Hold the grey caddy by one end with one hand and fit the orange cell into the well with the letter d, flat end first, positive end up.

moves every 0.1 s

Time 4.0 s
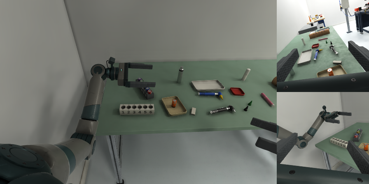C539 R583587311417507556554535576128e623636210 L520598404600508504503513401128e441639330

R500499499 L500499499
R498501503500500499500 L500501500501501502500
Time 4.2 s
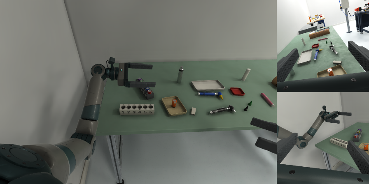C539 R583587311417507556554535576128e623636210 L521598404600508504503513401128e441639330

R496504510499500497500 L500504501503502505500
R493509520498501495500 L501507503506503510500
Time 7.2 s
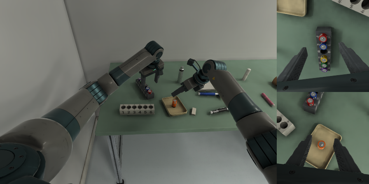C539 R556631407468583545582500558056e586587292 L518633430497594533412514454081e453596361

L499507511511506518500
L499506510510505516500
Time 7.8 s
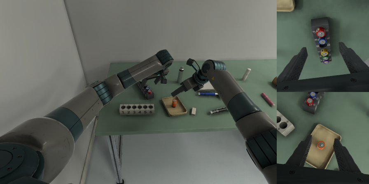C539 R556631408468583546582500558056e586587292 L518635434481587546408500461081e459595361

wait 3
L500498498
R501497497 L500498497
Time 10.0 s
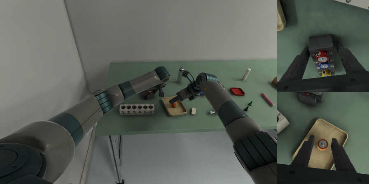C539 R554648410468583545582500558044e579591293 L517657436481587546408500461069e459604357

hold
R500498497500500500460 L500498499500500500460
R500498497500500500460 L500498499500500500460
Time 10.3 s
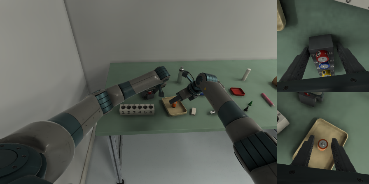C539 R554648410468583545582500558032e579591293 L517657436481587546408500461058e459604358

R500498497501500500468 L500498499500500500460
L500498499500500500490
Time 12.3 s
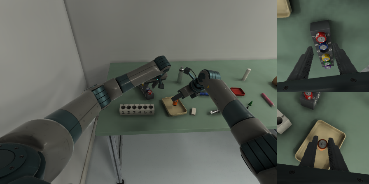C539 R555641408468583546582499558026e584591292 L518641435484587547405501468050e456598360

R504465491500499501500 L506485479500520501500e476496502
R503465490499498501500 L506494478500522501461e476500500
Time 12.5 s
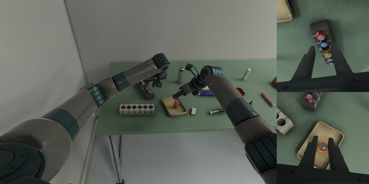C539 R556635407468583546582499558015e587590291 L519637431490586549402500479039e451597361

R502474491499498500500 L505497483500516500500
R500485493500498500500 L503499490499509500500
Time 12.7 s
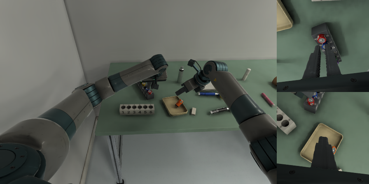C539 R556630405467583545581500559000e589588291 L519637428495586550400500491000e447598360

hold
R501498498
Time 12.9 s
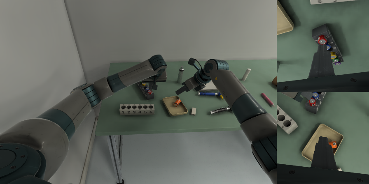C539 R556629405467583545580500559000e589588291 L520637428496587550400500493000e446598361

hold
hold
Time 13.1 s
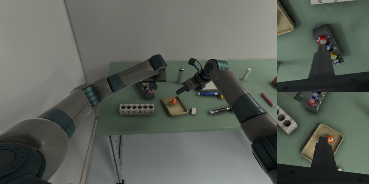C539 R556629405467583545580500560000e589588291 L520637428496587550400500493000e446598360

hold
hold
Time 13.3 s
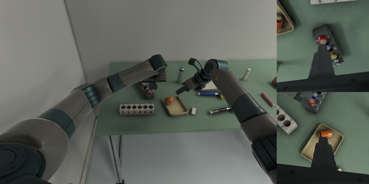C539 R556629405467583545580500560000e589588291 L520637427496587549400500493000e446598360

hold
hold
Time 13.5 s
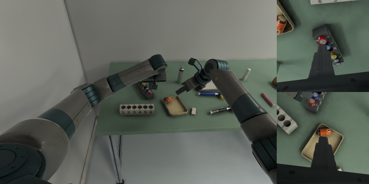C539 R556629405467583545580500560000e589588291 L520637428496587549400500493000e446598360

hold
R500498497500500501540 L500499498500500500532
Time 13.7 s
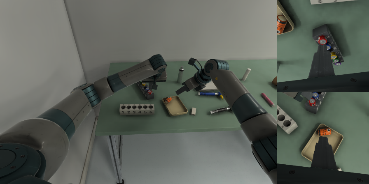C539 R556629405467583545580500560000e589588291 L520637428496587549400500493000e446598360

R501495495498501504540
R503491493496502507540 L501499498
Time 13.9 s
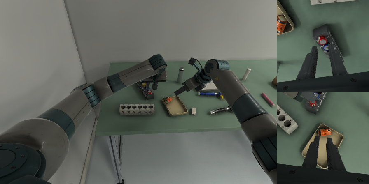C539 R556629405466583545580501559034e589588291 L520637427496587549400500493032e446598360

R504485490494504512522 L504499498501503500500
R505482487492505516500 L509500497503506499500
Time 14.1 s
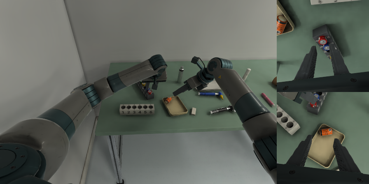C539 R557627404462582543581508558056e590587291 L520637427497587550400500494032e447598360

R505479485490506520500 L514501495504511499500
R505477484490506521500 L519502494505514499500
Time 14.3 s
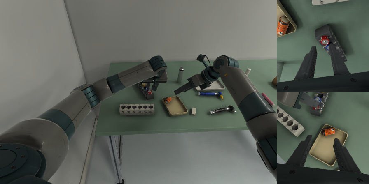C539 R558624401454579540582520554056e592586290 L522637427500586552400501499032e446599360

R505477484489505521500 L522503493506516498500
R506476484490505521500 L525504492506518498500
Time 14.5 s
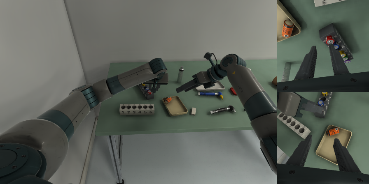C539 R558620399446576537580533550056e593585290 L526638426505584554400501508032e444600360

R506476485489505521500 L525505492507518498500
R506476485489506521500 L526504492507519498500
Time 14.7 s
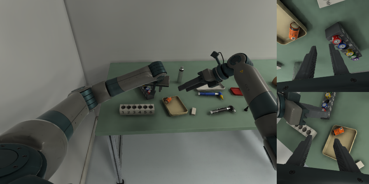C539 R559616397438570534577546545056e595584290 L530639425512582556402502519032e443601359

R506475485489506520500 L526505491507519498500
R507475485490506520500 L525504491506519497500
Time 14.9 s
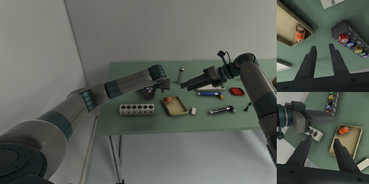C539 R560612395431564532572558538056e596584289 L534640424520579558405502530032e442602358

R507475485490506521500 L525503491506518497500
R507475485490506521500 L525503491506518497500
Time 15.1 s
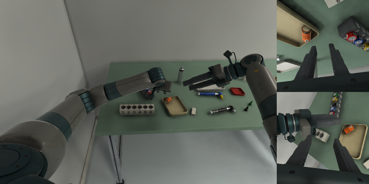C539 R562608393424558531565569532056e598584288 L539641423527577558409502540032e440603358

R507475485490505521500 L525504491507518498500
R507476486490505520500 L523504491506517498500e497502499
